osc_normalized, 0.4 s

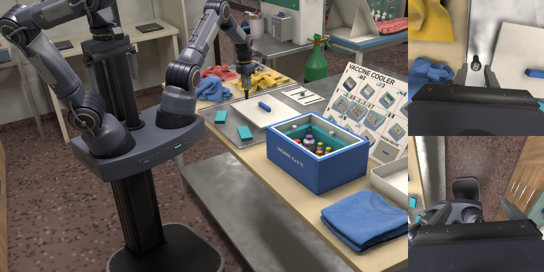R 330 -200 504, 0 0 -100, 0 -100 0, 110. L -116 697 84, 1 0 -100, 98 -22 1, 36. Base. Camera 1310 -645 883, -71 52 -48, 63 77 -10

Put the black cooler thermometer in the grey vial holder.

[0.000, 0.000, 0.000, 0.000, 0.000, 0.000, -1.00, -0.004, -0.002, -0.103, 0.007, 0.003, 0.000, 0.34, 0.000, 0.000, 0.000]
